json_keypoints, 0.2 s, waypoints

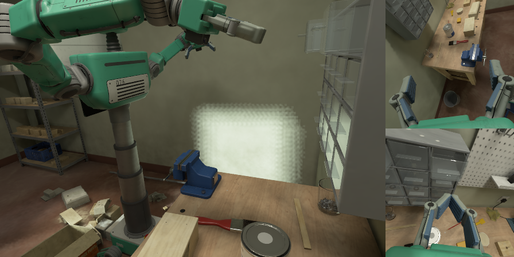R 775 -469 1424, 91 -16 -39, -17 -99 1, 0. L 411 176 1404, 44 -70 -56, -89 -41 -19, 116. Base. Camera 836 -862 1401, -41 86 -32, 91 41 -7
{"right": {"points": [666.3, -449.6, 1471.1, 776.6, -459.2, 1423.8, 773.2, -478.9, 1423.9]}, "left": {"points": [358.9, 260.3, 1471.1, 350.7, 148.3, 1391.1, 472.3, 203.4, 1417.0]}, "base": [0.0, 0.0, 0.000]}

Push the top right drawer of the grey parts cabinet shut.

{"right": {"points": [677.9, -447.5, 1470.3, 788.8, -460.3, 1425.0, 784.7, -479.9, 1425.1]}, "left": {"points": [358.6, 261.0, 1471.0, 350.4, 148.8, 1391.2, 472.0, 203.9, 1417.0]}, "base": [0.2, 0.2, 0.000]}
